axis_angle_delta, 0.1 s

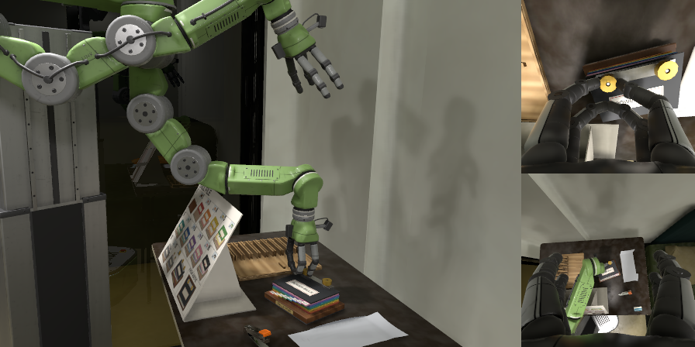R 465 405 579, 23 50 -83, 87 -48 -5, 126, tips 18 -74 147, 18 74 147, -18 74 147, -18 -74 147. L 394 466 77, 0 0 -100, 90 -44 0, 19, tips 19 17 146, 18 -18 146, -18 -5 142, -18 5 141. Base. Camera 1086 -462 578, -66 72 -20, 73 68 2

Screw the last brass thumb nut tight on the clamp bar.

right position: -0.1 0.0 0.0; thumb: 0.0 0.0 0.0; index: 0.0 0.0 0.0; middle: 0.0 0.0 0.0; ring: 0.0 0.0 0.0
left position: 0.0 0.0 0.2; rotation: 0.30 -0.10 -0.95 0.9; gripper: 0.4; thumb: -0.1 -2.7 -1.4; index: 0.3 3.8 -2.2; middle: 0.0 2.2 -1.4; ring: 0.0 -2.1 -1.4
base: 0.0 0.0 0.0
